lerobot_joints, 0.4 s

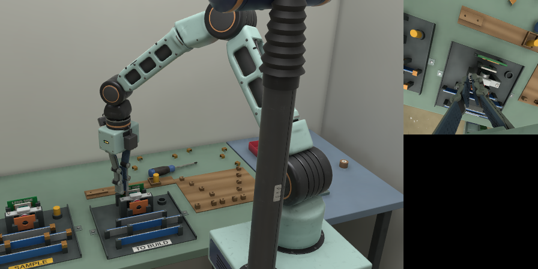R joints -13 34 28 101 -21 50 -163, 441 279 103, 0 0 -100, 55 -83 0, 7. Torso joints 382. Base. Camera -694 529 803, 83 -36 -43, -38 -92 3
{"j1.pos": -12.7, "j2.pos": 34.3, "j3.pos": 28.3, "j4.pos": 101.5, "j5.pos": -20.8, "j6.pos": 49.5, "j7.pos": -163.0, "grip.pos": 5, "t1.pos": 381.6, "forward.pos": 0.0, "left.pos": 0.0, "turn_left.pos": 0.0}

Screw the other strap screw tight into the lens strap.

{"j1.pos": -11.2, "j2.pos": 35.5, "j3.pos": 30.3, "j4.pos": 102.1, "j5.pos": -23.0, "j6.pos": 48.9, "j7.pos": -165.2, "grip.pos": 0, "t1.pos": 381.9, "forward.pos": 0.1, "left.pos": 0.0, "turn_left.pos": 0.0}
